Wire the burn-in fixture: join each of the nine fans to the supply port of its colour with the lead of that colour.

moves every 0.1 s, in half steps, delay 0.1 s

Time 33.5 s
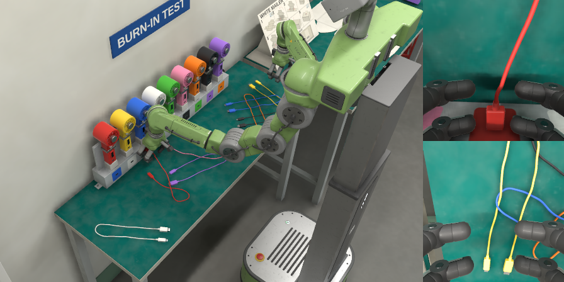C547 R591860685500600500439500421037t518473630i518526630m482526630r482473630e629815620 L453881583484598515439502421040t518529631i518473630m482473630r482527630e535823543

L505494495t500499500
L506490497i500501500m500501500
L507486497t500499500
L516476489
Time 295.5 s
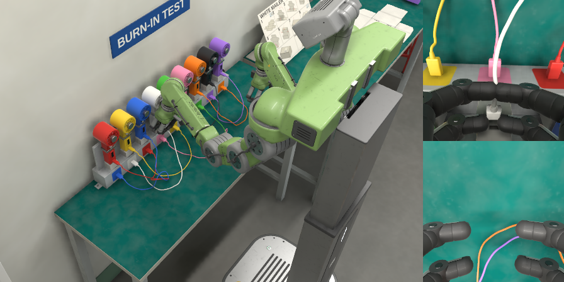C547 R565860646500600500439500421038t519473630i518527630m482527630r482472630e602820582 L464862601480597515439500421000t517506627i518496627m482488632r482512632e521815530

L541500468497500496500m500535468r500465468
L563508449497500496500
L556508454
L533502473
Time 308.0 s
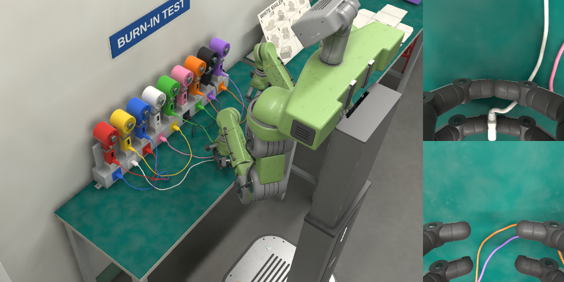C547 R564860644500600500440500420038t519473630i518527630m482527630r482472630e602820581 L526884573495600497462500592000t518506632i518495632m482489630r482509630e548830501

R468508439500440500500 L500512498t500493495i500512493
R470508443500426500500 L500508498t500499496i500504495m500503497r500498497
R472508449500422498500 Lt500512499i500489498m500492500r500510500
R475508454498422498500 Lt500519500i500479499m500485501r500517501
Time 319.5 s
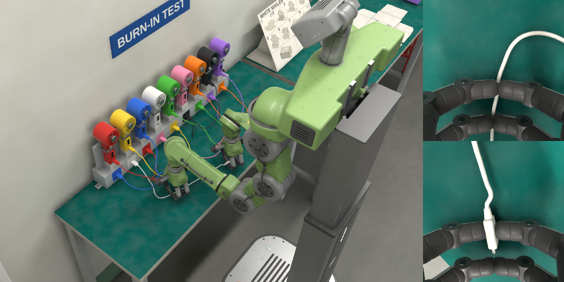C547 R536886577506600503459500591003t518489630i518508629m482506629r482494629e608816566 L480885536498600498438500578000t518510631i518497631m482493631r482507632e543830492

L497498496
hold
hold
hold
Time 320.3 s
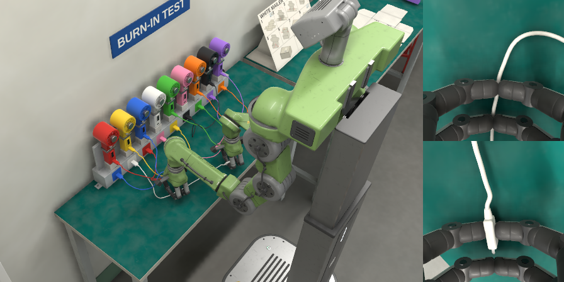C547 R536886577506600503459500591003t518489630i518508629m482506629r482494629e608816566 L480886536498600498438500578000t518510631i518497631m482493631r482507632e544830492

R502508500t500502499i500497498m500498499r500502499 L505510503t500498496i500503495m500505495r500495495
R502506500t500499500i500501500m500501500r500499500 L502508502t500508499i500488498m500491498r500510498
Rt500498500i500501500 Lt500516500i500477499m500481499r500519499
R502500500t500498500i500501500m500502500r500498500 L502498500t500517502i500477501m500480501r500521501
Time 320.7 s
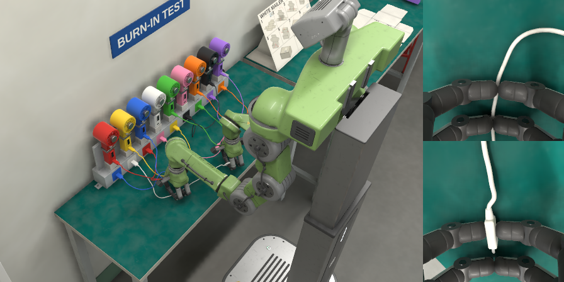C547 R536888577506600503459500591006t518488630i518510630m482507629r482493629e608817566 L481888537498600498438500578013t518517630i518488629m482486630r482514630e544830492

R502498498t500497501i500502500m500503500r500497500 L502496500r500514501
R502494498t500494500i500506499m500507500r500492500 L502492498m500494500r500506500
R502480500t500487501i500512500m500513501r500487501 L502478498
R502464500t500486501i500515500m500516501r500484501 L502462500t500500499
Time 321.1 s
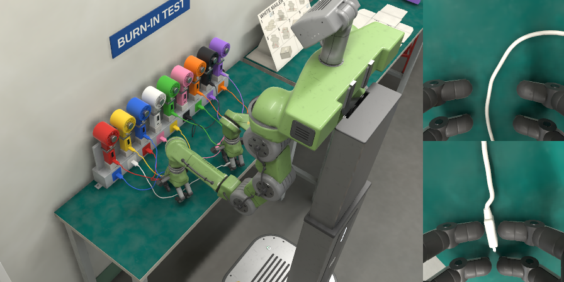C547 R536887577506600503459500591014t518483631i518513630m482512629r482488629e608817566 L481886537498600498438500578039t518528631i518473630m482473631r482527631e544830492

R500444500t500492501i500512501m500513501r500487501 L502446500t500499499
R500432502r500492501 L502440500
R491434514500504500500 L502458500
R483448530500512500500t500500499 L502484500
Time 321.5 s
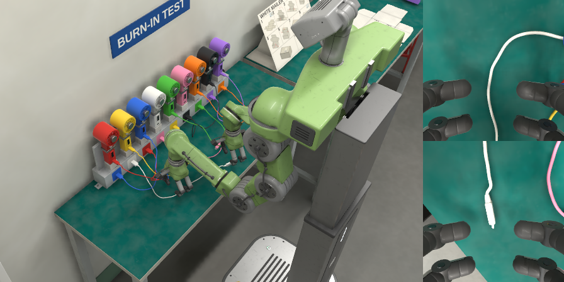C547 R536875578506600503459500591037t518473632i518526630m482526630r482474630e609813566 L481876537497600498438500578039t518527630i518473630m482473630r482527630e543828493

R485464546500536500500
R494476554500562500500 L503496504
R503484556500576500500 L517480513
R511488555500580500500 L538464527500502502500
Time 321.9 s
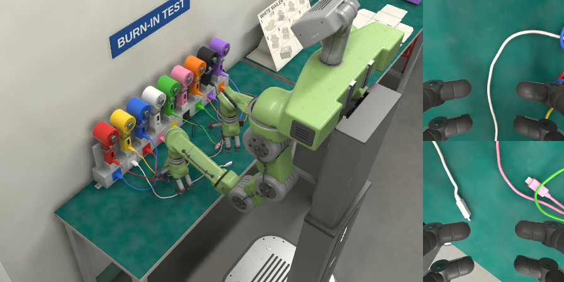C547 R533868589506600500497500600038t518473631i518527630m482527630r482473631e603811568 L482873538498600498438500578038t518527630i518473630m482473630r482527630e543827493

R516492550500580502500 L571472551500504502500
R519494545500578502500 L598492573500504500500
R520494541502578502500e503502506 L610504582500504498500
R518494541502578500500 L610508584500506498500
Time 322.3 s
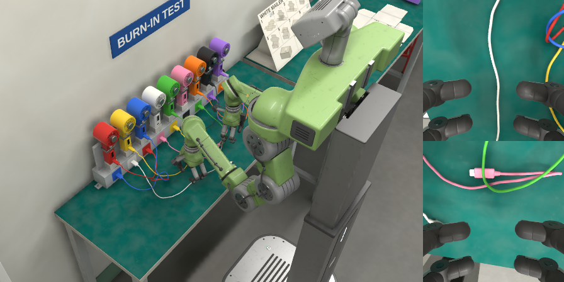C547 R536866598504600497547501588038t518473631i518527630m482527630r482473631e603812569 L497870549496600498440500580038t518527630i518473630m482473630r482527630e546827493

R518496539502578500500 L610510584500506498500
R517496537502578500500 L608512581502506498500
R521494535502578502500 L591510570
R523494534502578502500 L569506552
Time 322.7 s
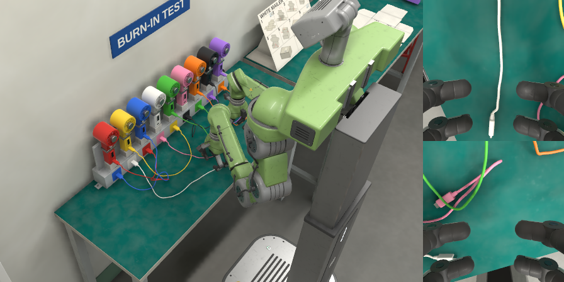C547 R540865607502600495588500548038t518473631i518527630m482527630r482473631e604813570 L520872567496600497443500582038t518527630i518473630m482473630r482527630e547828497

R523494532502578500500 L538502527
R522494530502578498500 L514500508
R522494530502578500500
R523496532502578500500
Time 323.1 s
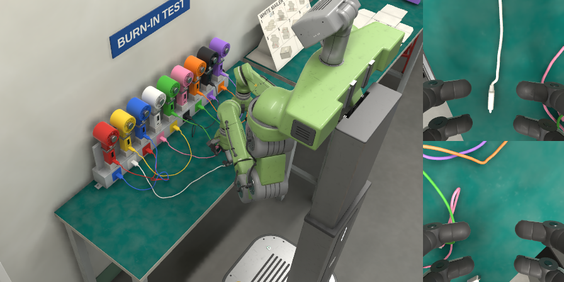C547 R545864615499600496599500485038t518473631i518527630m482527630r482473631e605816570 L526873572497600498443500582038t518527630i518473630m482473630r482527630e548828501

R524496530502578498500 L500500498500502500500
R524494530502578498500
R526494530502578500500
R528494529502580498500
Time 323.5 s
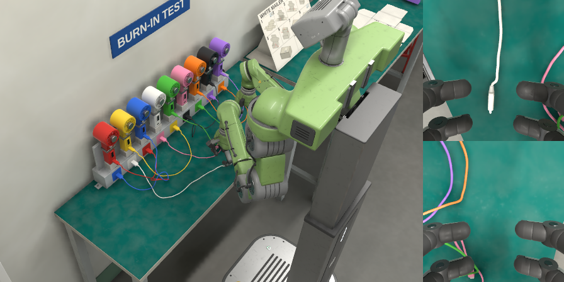C547 R550863622498600497575500434038t518473631i518527630m482527630r482473631e606819571 L526873572497600498444500583038t518527630i518473630m482473630r482527630e548828501

R528494529502580498500
R527492531502578498500
R525494534502578498500
R524494538502578498500
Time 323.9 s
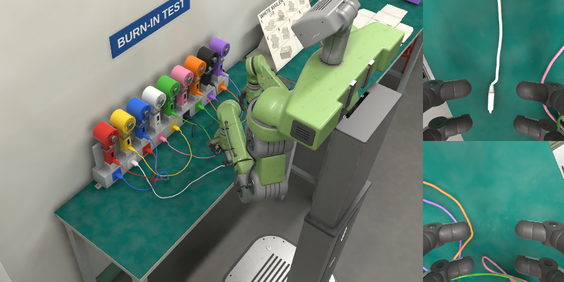C547 R556862629498600499526500403038t518473631i518527630m482527630r482473631e605820573 L526873572497600498444500583038t518527630i518473630m482473630r482527630e548828501

R522494540500578498500
R519492545500578498500
R520492549502578498500
R522492551502574498500
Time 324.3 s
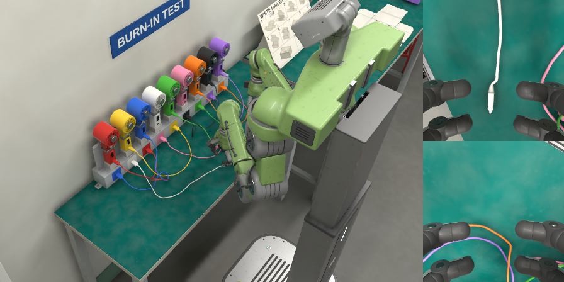C547 R560861639499600500469499405038t518473631i518527630m482527630r482473631e603821578 L526873572497600498444500583038t518527630i518473630m482473630r482527630e548828501

R521492547500560498500
R518492539500542500500
R510494522502522500500
hold
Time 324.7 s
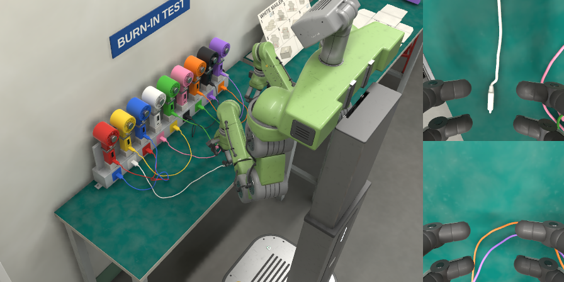C547 R564860647500600500439499421038t518473631i518527630m482527630r482473631e601821584 L526873572497600498444500583038t518527630i518473630m482473630r482527630e548828501

hold
R499498496500500500500
hold
hold
hold
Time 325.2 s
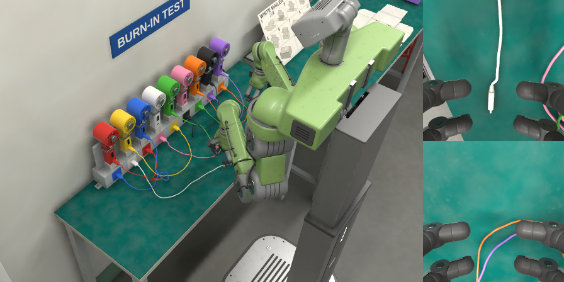C547 R564860647500600500439500421038t518473631i518527630m482527630r482473631e601821584 L526873572497600498444500583038t518527630i518473630m482473630r482527630e548828501

hold
R499498496
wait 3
L502504500498502498500t500495500i500505500m500505500r500495500
L500512502493504495500t500489500i500511500m500511500r500489500
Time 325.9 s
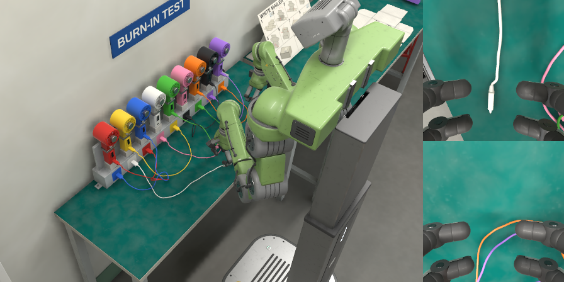C547 R564860647500600500439500421038t518473631i518527630m482527630r482473631e601821584 L526873572497600498444500583038t518527630i518473630m482473630r482527630e548828501

L501518504486508492500t500489500i500512500m500512500r500488500
L499522504482512489500t500492500i500510500m500510500r500490500
L499524504482512491500t500495500i500505500m500505500r500495500
L501524504484508493500t500505499i500502499m500502499r500498499
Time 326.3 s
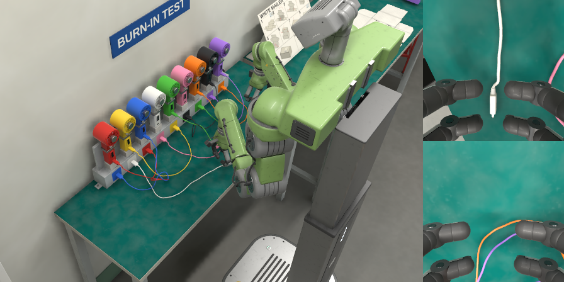C547 R564860647500600500439500421038t518473631i518527630m482527630r482473631e601821584 L526877573503599486450513586014t518515631i518485631m482485631r482515631e545826509

L502520502491504496500t500502499i500506498m500506498r500494498
R502498498 L500516500t500499500i500501500m500501500r500499500
L500518498t500498500i500502500m500502500r500498500
L502520498t500495499i500504498m500504498r500496498
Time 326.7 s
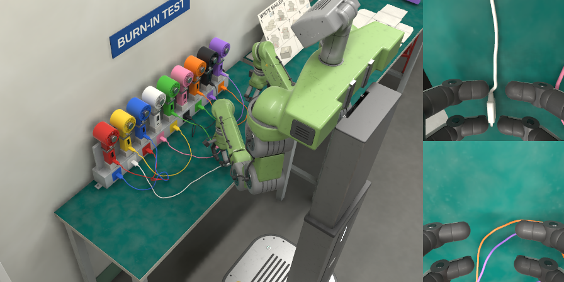C547 R564860647500600500439500421038t518473631i518527630m482527630r482473631e601821584 L527881573505598480453519586012t518516630i518489629m482489629r482511629e545826511

L502518498t500499500i500500501m500500501r500501500
L500514498t500498501i500498501m500498501r500502501
L503508495t500500501
L504504491
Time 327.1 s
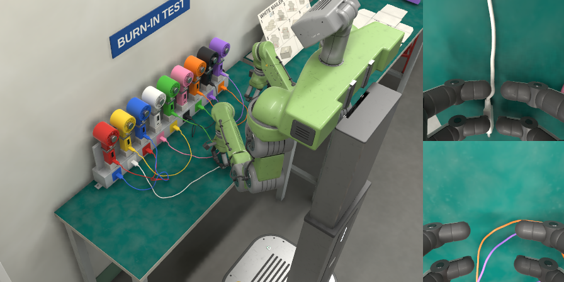C547 R564860647500600500439500421038t518473631i518527630m482527630r482473631e601821584 L527885574505598481453519586009t518513630i518489630m482489629r482512630e545827511

L506504489m500497502
L504504489
Lm500496504
L501504494m500495505
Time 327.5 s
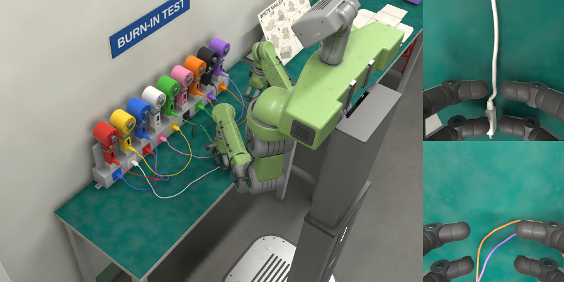C547 R564860647500600500439500421038t518473631i518527630m482527630r482473631e601821584 L527886572505598481453519586010t518513630i518487630m482489628r482513630e545827510

L503504493m500495505
L502506491m500495505
hold
Lm500500501
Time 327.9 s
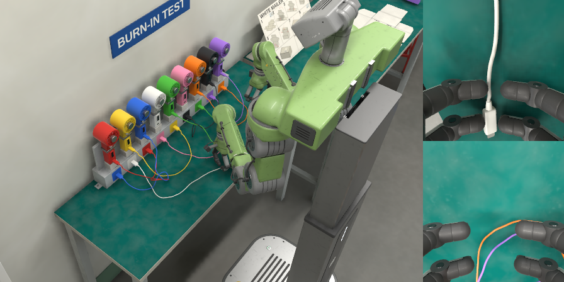C547 R564860647500600500439500421038t518473631i518527630m482527630r482473631e601821584 L528886571505598481453519586010t518513630i518487630m482484632r482513630e545828509

L503500495m500501500
L505502493m500502500
Lm500503499
Lm500503499
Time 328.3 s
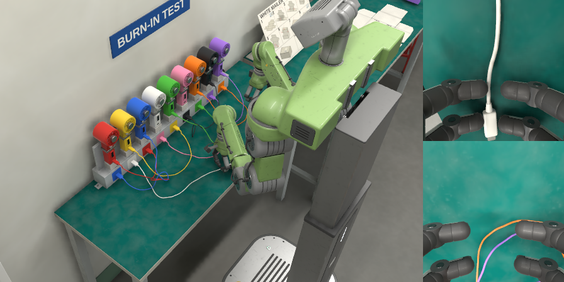C547 R564860647500600500439500421038t518473631i518527630m482527630r482473631e601821584 L528887571505598481453519586010t518513630i518487630m482484633r482513630e546828508

L501502496
L501504496m500502498
Lm500502498
Lm500503498
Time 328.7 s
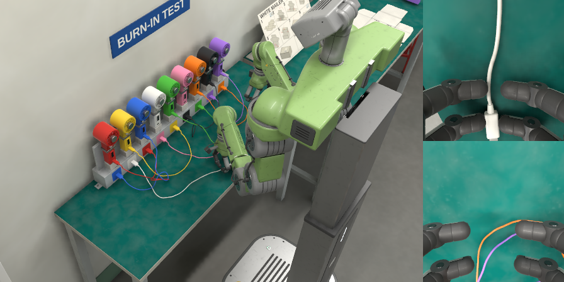C547 R564860647500600500439500421038t518473631i518527630m482527630r482473631e601821584 L528887571505598481453519586010t518513630i518487630m482486632r482513630e546828508

L501500496504500501500
L503500495507500503500
L502500498505500503500
L502502498503502504500
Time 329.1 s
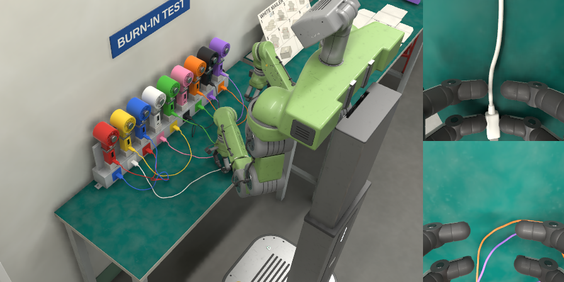C547 R564860647500600500439500421038t518473631i518527630m482527630r482473631e601821584 L529887570503599484453516587010t518513630i518487630m482487631r482513630e547829506

L501504496514502508500
L503504493523502512500
L503502493518500511500r500500501
Lm500502498
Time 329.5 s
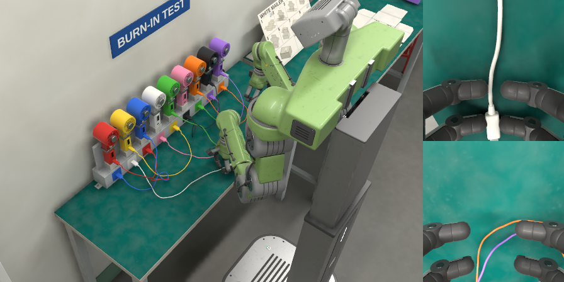C547 R564860647500600500439500421038t518473631i518527630m482527630r482473631e601821584 L529888570498600492453506588010t518513630i518487630m482487631r482513630e548830500

L500502498504500501500
L500504500504500501500
Lr500499501
L502502498500500502500
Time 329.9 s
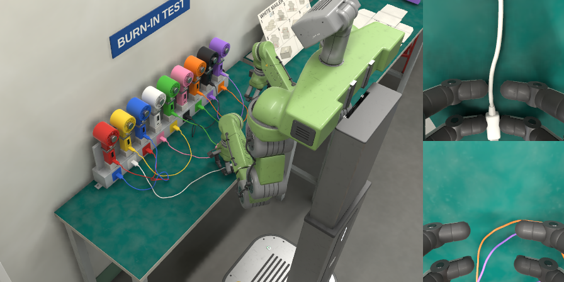C547 R564860647500600500439500421038t518473631i518527630m482527630r482473631e601821584 L529888570496600498453500588010t518513630i518487630m482487630r482513630e549831497

Lm500502500
Lt500495500i500505500m500500501
Lr500501500
Li500505500m500499500
